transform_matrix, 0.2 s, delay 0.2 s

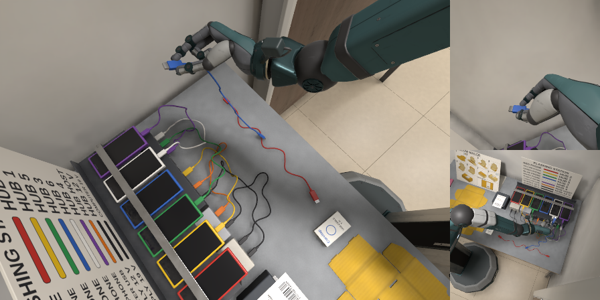R 677 396 366, 37 90 -24, 93 -38 0, 3, tips 12 34 125, 16 59 126, 6 45 62. Base. Camera 396 501 719, 27 -16 -95, -64 -77 -5
matrix: 0.093 0.926 0.367 0.677 0.226 -0.378 0.898 0.396 0.970 0.000 -0.244 0.366; gripper: 0.003; thumb: 0.012 0.034 0.125; index: 0.016 0.059 0.126; middle: 0.006 0.045 0.062
base: 0.000 0.000 0.000

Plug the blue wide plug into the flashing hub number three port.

matrix: 0.092 0.926 0.366 0.677 0.227 -0.378 0.898 0.393 0.970 0.001 -0.245 0.367; gripper: 0.000; thumb: 0.016 0.045 0.122; index: 0.018 0.048 0.123
